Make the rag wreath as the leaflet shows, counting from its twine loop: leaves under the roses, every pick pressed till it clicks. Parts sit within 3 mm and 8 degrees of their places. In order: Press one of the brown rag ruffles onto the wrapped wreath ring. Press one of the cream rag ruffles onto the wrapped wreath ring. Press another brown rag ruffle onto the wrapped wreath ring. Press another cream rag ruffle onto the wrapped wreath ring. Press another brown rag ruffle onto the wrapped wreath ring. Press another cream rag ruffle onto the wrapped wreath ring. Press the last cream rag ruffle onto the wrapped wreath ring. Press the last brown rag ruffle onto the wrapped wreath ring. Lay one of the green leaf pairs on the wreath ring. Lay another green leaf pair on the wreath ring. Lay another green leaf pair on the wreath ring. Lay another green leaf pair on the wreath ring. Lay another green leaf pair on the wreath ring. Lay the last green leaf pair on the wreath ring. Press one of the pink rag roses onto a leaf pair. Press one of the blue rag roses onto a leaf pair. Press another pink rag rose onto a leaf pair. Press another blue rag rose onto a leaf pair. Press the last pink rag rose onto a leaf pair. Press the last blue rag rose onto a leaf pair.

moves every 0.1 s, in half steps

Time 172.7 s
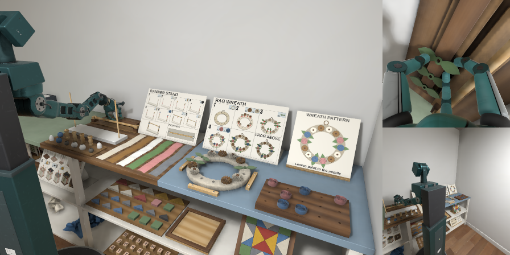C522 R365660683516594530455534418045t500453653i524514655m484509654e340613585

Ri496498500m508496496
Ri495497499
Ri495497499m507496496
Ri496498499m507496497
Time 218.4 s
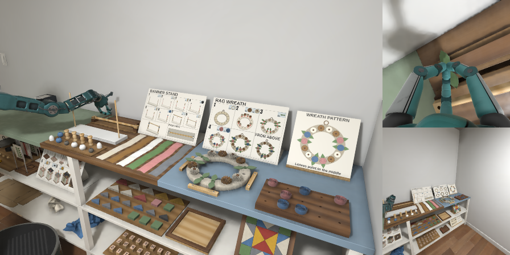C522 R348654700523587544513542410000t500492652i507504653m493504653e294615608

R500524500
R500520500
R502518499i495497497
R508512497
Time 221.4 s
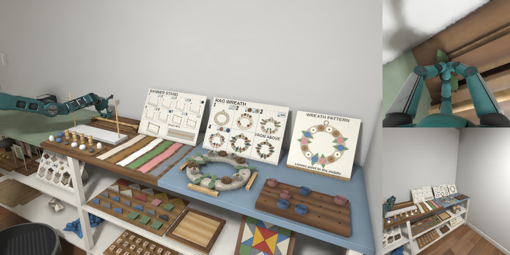C522 R348658700524586545514543411000t500492652i507504653m494504652e294615608

hold
R500492500
R500478500
R500466500
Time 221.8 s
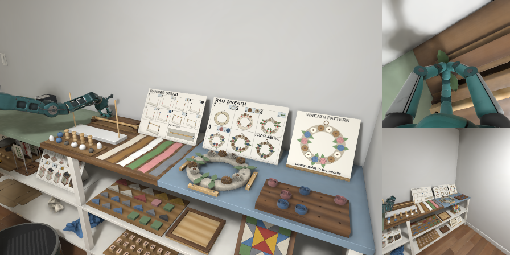C522 R348656700523586545514542410000t500492652i507504653m493504652e294616608

R499466498
R499478498
hold
R501500502
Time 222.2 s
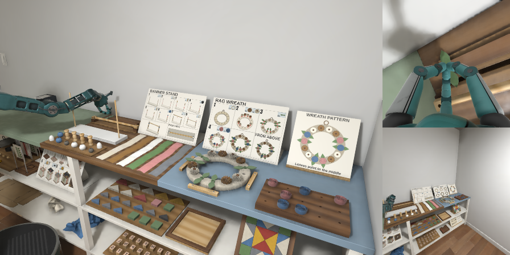C522 R348651699523586544514542410000t500492652i507504653m493504652e294615608

hold
hold
R500484500500498497500i496498497
R499470498498492491500t500497499i501501498m498501499
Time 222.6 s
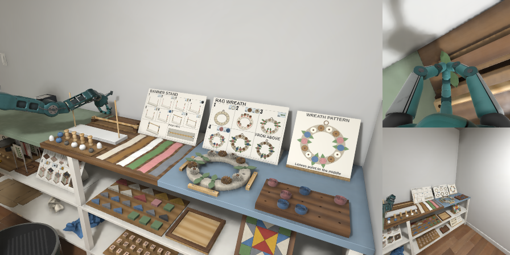C522 R348651700523586544514542410000t500492652i507504653m493504652e294615608

R499462498492474473500t500488500i512507500m488507500
R499462498484458454500t500482500i518511500m481511500
R499462498479448440500t500484501i517510501
R496464498475442436500i510506500
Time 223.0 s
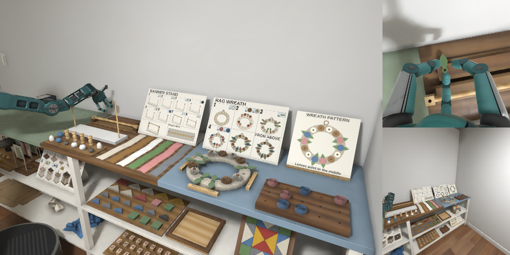C522 R348642699538581544549523416033t500476652i522513652m478513652e294614609

R494462502474440437500m496502500
R491458505478440442500i501500500
R487454510481440446500i499500500m501500500
R483454513482440448500
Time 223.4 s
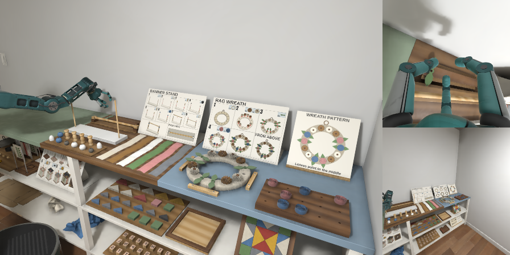C522 R346633700550569552582481446041t500472653i525515652m474515652e293610611

R478456514484442447500
R475458514484442447500
R471460515484442454500
R468460517488442461500i499499500m501499500
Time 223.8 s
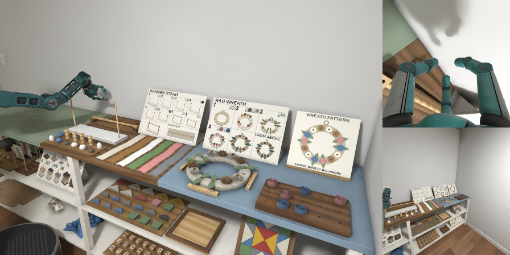C522 R341623704548557567582444488040t500472653i525514652m475514652e292607614

R463464518491442462500
R461468518492442461500
R459470516495444461500
R458472515495444461500
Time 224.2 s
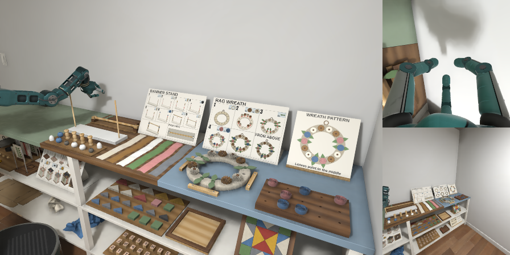C522 R332616708531549581559423524039t500472653i524514652m476514652e291603616

R457474513495444464500
R456478511494444466500
R452482510499446466500
R451484508503446465500
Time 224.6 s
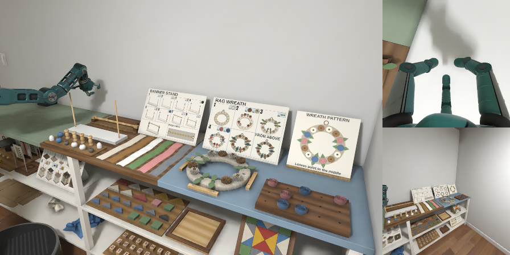C522 R322611711508546588522413543038t500472653i524514652m476514652e289600619

R454488506500444464500
R460492503496444462500
R461494502498446461500
R462500499501446462500
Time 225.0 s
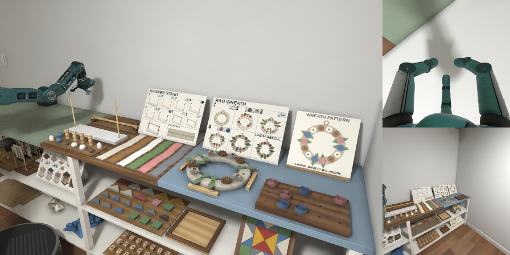C522 R312609712485548586479413545038t500472653i524514652m476514652e287598620

R463504498503444462500
R469508496502444460500
R476510496501444456500
R482512493500444452500
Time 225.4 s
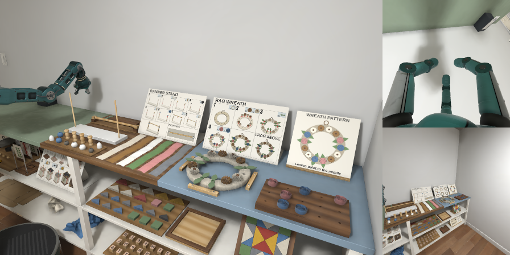C522 R305611711466555576438425526038t500472653i524514652m476514652e286598621

R488516494500442452500
R492518493499440453500
R501522492498442446500
R508528491497444437500
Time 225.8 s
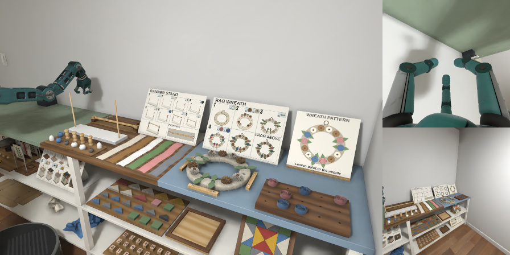C522 R303615709459570559411455492038t500472653i524514652m476514652e284598622

R514526492493444435500
R518520494491442436500
R529518495489444433500
R538520493488448429500
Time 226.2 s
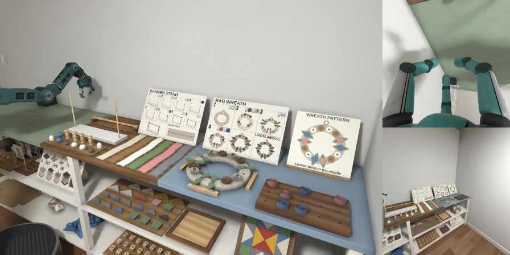C522 R308621707478590539411498454038t500472653i524514652m476514652e280600624

R546518494486452430500
R552518495484458437500
R548514496485466451500
R537510499487476467500
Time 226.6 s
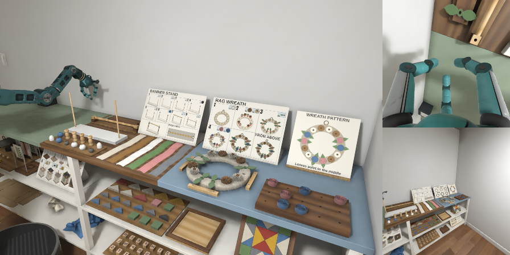C522 R319624706511596526437527427038t500472653i524514652m476514652e278603624

R522506498494488482500
hold
hold
R500498500500500500500
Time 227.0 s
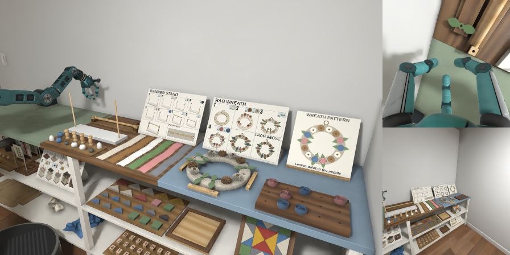C522 R322625705517596524443529423038t500472653i524514652m476514652e278604624

R500500500
B499500499
B496500493
B489500483
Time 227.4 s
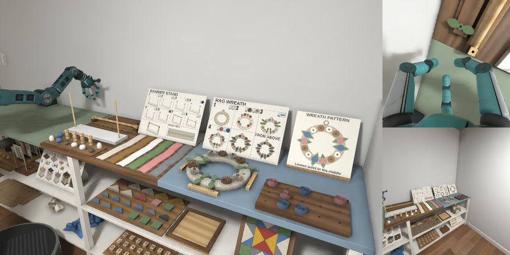C522 R323625704517596523442529424038t500472653i524514652m476514652e278603623

B480500472
R499496493 B472501464
B465501456
R498496497 B459501448
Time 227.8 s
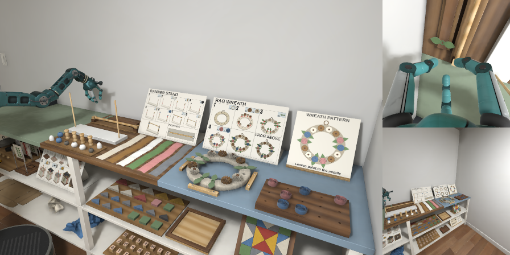C522 R334625685520596521433529432038t500472653i524514652m476514652e279604610

B455501440
R500498500 B452502433
R500500497500502500500 B450502428
R500500497 B450502427
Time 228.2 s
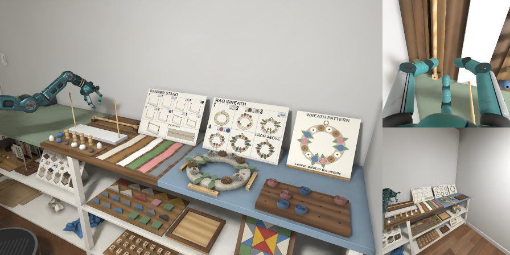C522 R343625651524596516420529448038t500472653i524514652m476514652e274603589

B451502427
B453502429
B457502434
B462502441
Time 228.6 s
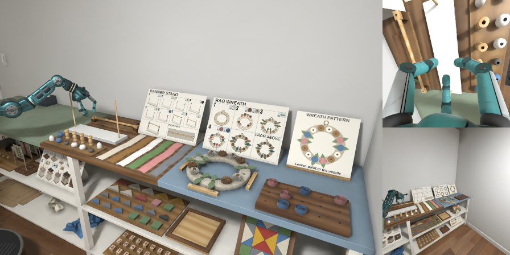C522 R346625615527596511411529466038t500472653i524514652m476514652e265603569

B468501451
R502502503 B476501463
R501502504 B484500475
R502502503 B492500486
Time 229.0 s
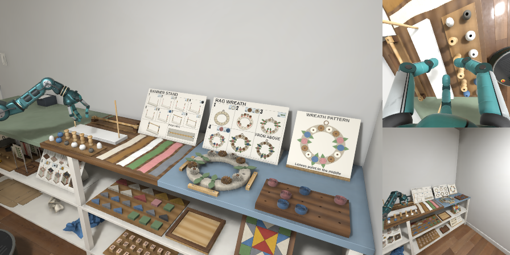C522 R344625596528596508407529476038t500472653i524514652m476514652e258603560

R502504503 B501500494
R502502503 B511500497
R503502500500498500500 B521500497
B531500496
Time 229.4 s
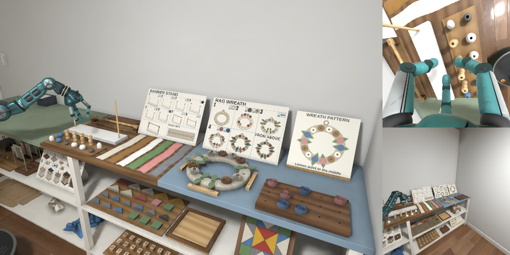C522 R346625596529596508407530477038t500472653i524514652m476514652e262604559

B540500496
B548499496
B555499497
B561499500
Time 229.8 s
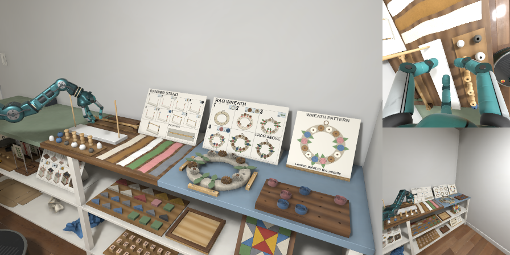C522 R365625591529596507407530477038t500472653i524514652m476514652e282604556

R503502500 B565500501
B568500501
B568500501
B567500500
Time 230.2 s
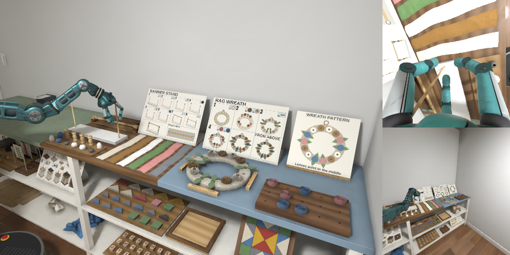C522 R397625588528596508407529477038t500472653i524514652m476514652e311604552

B564500500
B560500500
B555500500
B548500500
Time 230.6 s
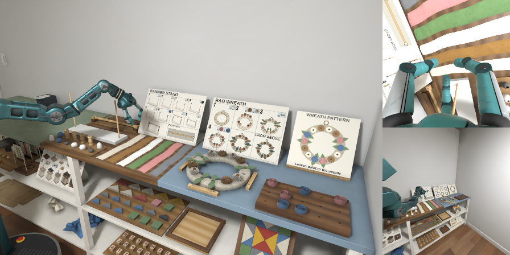C522 R423625585528596508407529477038t500472653i524514652m476514652e337604549

B539500500
B530500500
B520500500
B510500500
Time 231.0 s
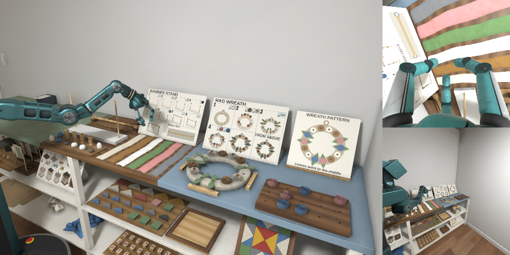C522 R436625583528596508407529477038t500472653i524514652m476514652e351604547

B503500505
B501500515
B503500528
R500502503 B506500540
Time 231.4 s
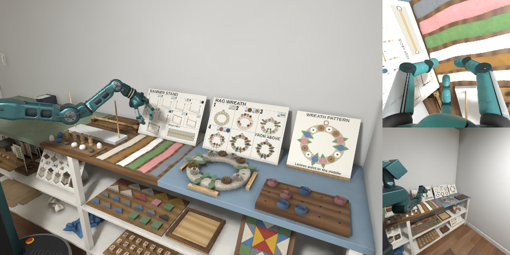C522 R435625589528596509408530473038t500472653i524514652m476514652e351604551

B508500550
R501502504 B509500559
B509500566
B510500572
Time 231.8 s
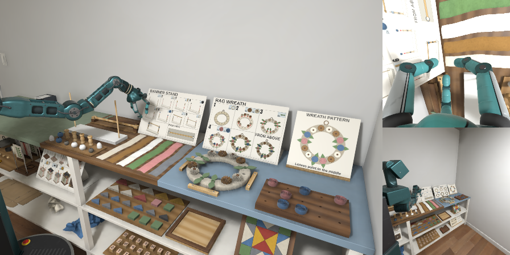C522 R423625619526596513414529458038t500472653i524514652m476514652e346604566

B511501576
R501500502 B512501578
B512501576
R500500500 B511501573
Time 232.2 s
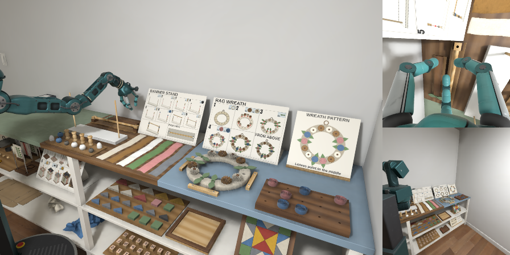C522 R399625654522596519426529439038t500472653i524514652m476514652e337603585

B510500569
B509500562
B508500554
R503500498 B507500544
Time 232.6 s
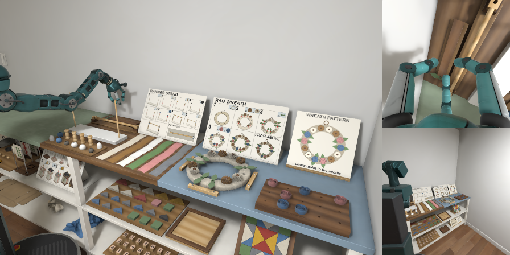C522 R374625678519596523439529426038t500472653i524514652m476514652e326603598

B505500533
B503500521
R500498497
R502498496
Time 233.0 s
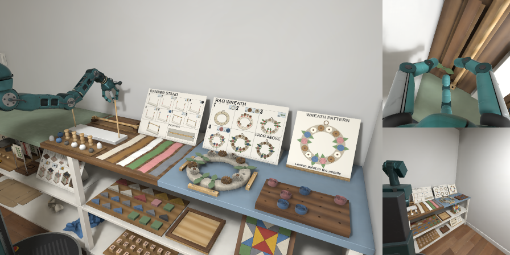C522 R364625685517596524444529422038t500472653i524514652m476514652e321604602

hold
hold
hold
hold
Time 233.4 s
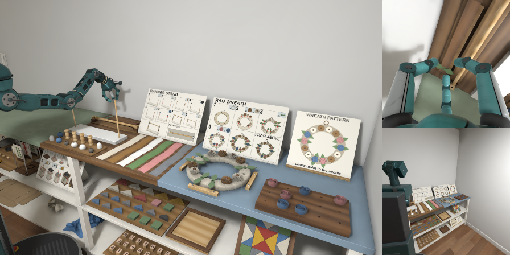C522 R365625684517596524444529422038t500472653i524514652m476514652e322604602

hold
R491510502500498500500
R481524507500496500500
R467542513500494500500
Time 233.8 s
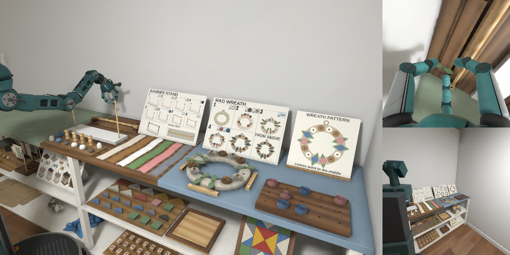C522 R362629686516596525446530421038t500472653i524514652m476514652e321605602

R457554516500494500500
R446566519500492500500
R440572521500490500500
R445570520500490500500
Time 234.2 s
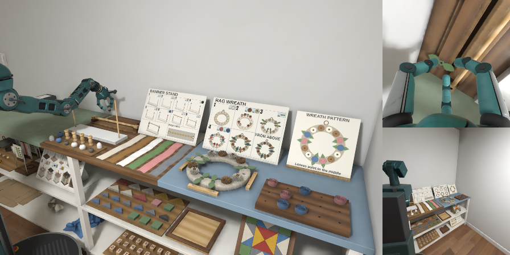C522 R350643690515596525451529418038t500472653i524514652m476514652e314613601

R452560517500490500500
R463544514
R475530510500496500500
R488516504
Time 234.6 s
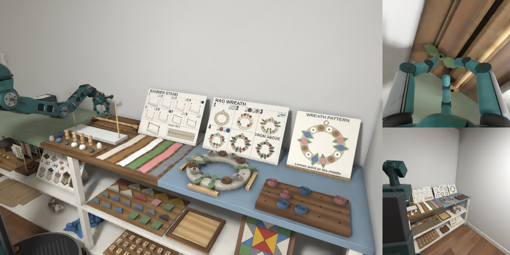C522 R343652693514596525455529416038t500472653i524514652m476514652e310616601

R497506500
hold
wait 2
Rt500493500
hold
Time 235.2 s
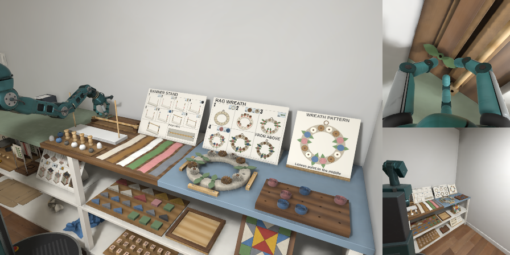C522 R343652693514596526455529416039t500471653i524514652m476514652e310616601

Rt500493500
Rt500492500
Rt500492500
Rt500492500
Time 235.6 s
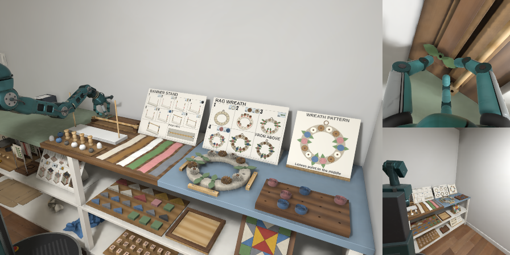C522 R343652693514596526455529416047t500460653i524514652m476514652e310616601

Rt500494499
hold
Rt500498500
hold
hold
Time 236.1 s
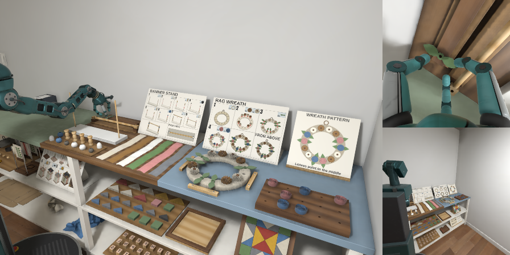C522 R343652693514596526455529416051t500454652i524514652m476514652e310616601

R502512503500502500500
R504524505502506499500
R502530506502506499500
R501528504500504500500
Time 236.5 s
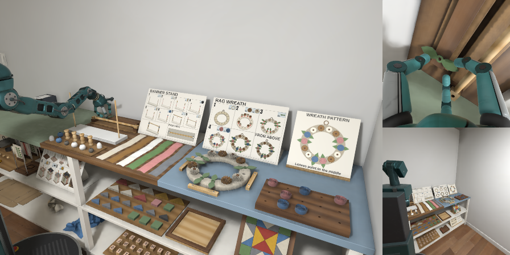C522 R344655693515595526453530417051t500454653i524514652m476514652e309616601

R504522505
R504516505
R502508503
R500502500
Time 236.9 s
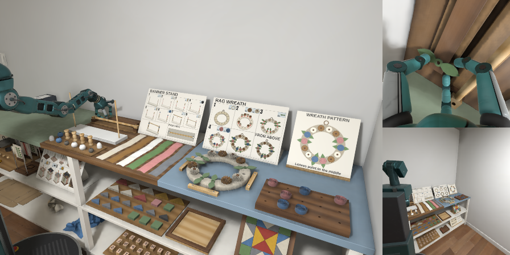C522 R344660694515596525452529418051t500454653i524514652m476514652e310615602

hold
hold
Ri497498501m503498501
hold
Ri497498501m503498501
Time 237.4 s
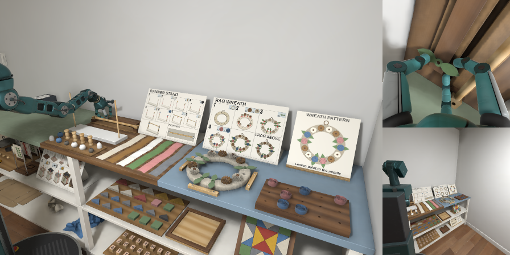C522 R344660694515596525452529418048t500454653i522513653m478513653e310615601

Ri497498501m503498501
Ri497498501m503498501
hold
Ri497498501m503498501
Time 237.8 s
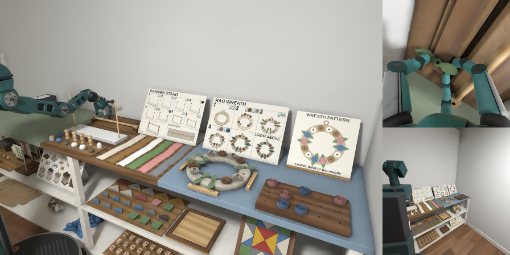C522 R344660694515596525452529418046t500454653i520512655m480512655e310615601

Ri496498500m504498500
hold
Ri496498499m504498499
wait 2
R500484500
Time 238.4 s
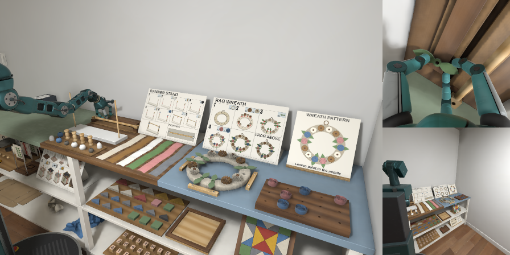C522 R344660694515596525452529418045t500454653i520511656m480511656e310615601

R500466500
R500444500
R500426497
R494416479
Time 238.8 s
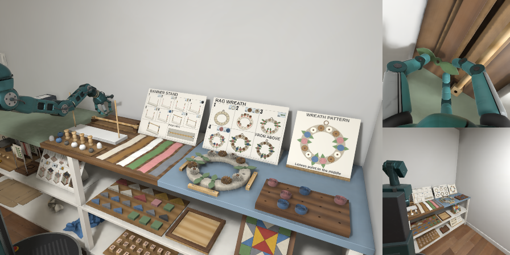C522 R344651694515595526452530418045t500454653i520511656m480511656e310613602

R487418457
R481444439
R479470430
R481490439
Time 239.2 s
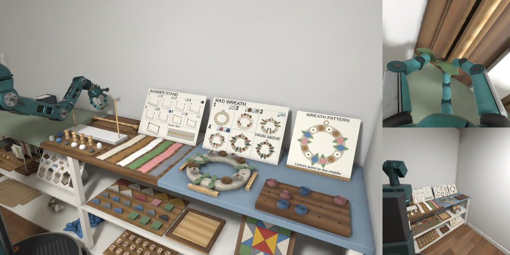C522 R340636682515595526452530418045t500454653i520511656m480511656e309621598

R487498457
R493502478
hold
hold
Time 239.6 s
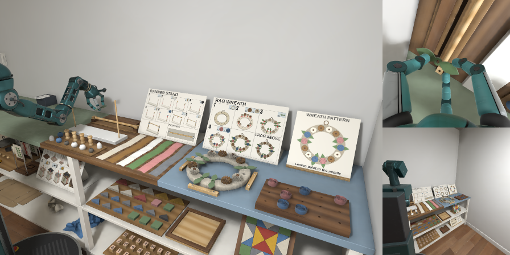C522 R338635677515595526452530418045t500454653i520511656m480511656e308625596

hold
hold
R500498500
R500490500e500490500
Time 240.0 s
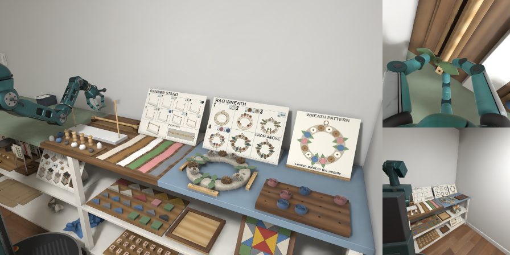C522 R338635677515596525452529418045t500454653i520511656m480511656e308625596

R500478500e499478498
R500466500e499468498
R499458498e500462500
R500450500e500456503
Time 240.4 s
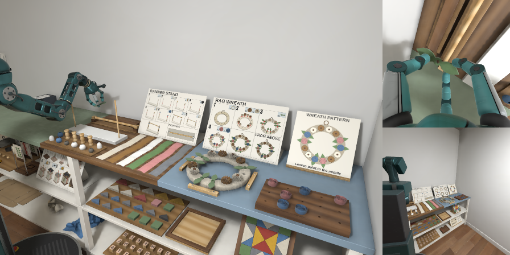C522 R338627677515596525452529418045t500454653i520511656m480511656e308618596

R500450500e500454503
R500456500e500458500
R500460500e500460500
R500462500e500462500
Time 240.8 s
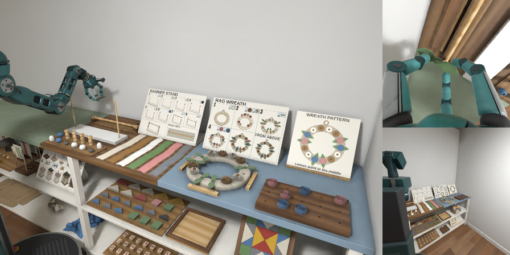C522 R338618677515596525452529418045t500454653i520511656m480511656e308609597

R500462500e499462498
R502460499e499460498
R502458499e500458500
R500458500e500458500
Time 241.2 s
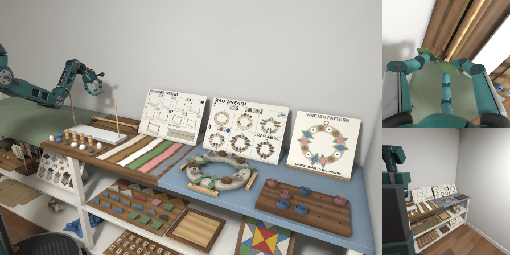C522 R338609676515596525452529418045t500454653i520511656m480511656e308600597

R500458500e500458500
R500458500e500458500
R500458500e500460500
R500460500e500462500
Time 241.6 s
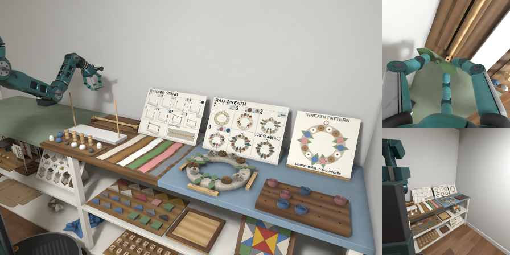C522 R338600677515596525452529418045t500454653i520511656m480511656e308591597

R500462500e499464498
R500464500e499462498
R500462500e499460498
R500460500e499460498
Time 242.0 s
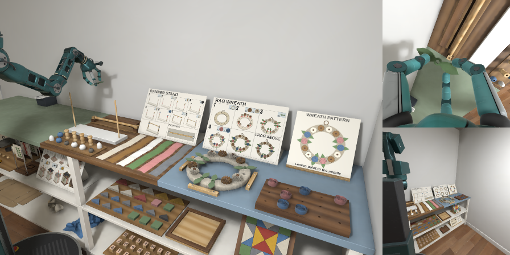C522 R338591677515596525452529418045t500454653i520511656m480511656e308582597

R500464500e500464497
R500476500e499472496
R500488500e499484496
hold
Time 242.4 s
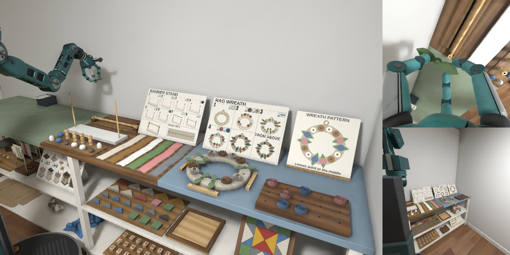C522 R338587677515596525452529418045t500454653i520511656m480511656e308576596

hold
hold
hold
hold
B500500495
